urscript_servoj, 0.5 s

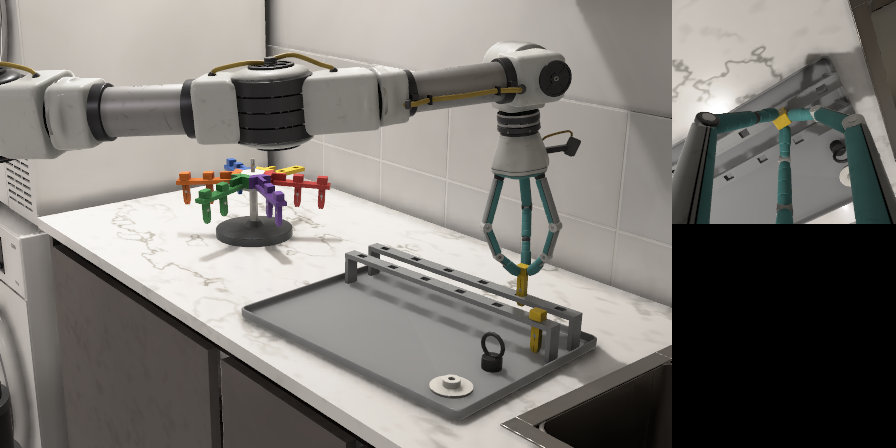R joints 100 54 -96 35 -90 88 -54, 656 -604 104, 8 -7 -99, -82 -57 -3, 14, tips 0 -14 198, 10 6 198, -11 8 199. Torso joints 355. Base. Camera -357 -1445 588, 59 75 -31, 79 -62 0
servoj([1.7456, 0.9415, -1.6698, 0.6114, -1.5749, 1.5400, -0.9446])
rq_move(235)
set_thumb([0.000, -0.014, 0.198])
set_index([0.010, 0.006, 0.198])
set_middle([-0.011, 0.008, 0.199])
set_torso([0.355])
set_base([0.000, 0.000, 0.0000])

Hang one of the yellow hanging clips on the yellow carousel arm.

servoj([1.8592, 0.9150, -1.6560, 0.7871, -1.5903, 1.6794, -0.9630])
rq_move(255)
set_thumb([0.000, -0.008, 0.197])
set_index([0.005, 0.002, 0.196])
set_middle([-0.003, 0.002, 0.196])
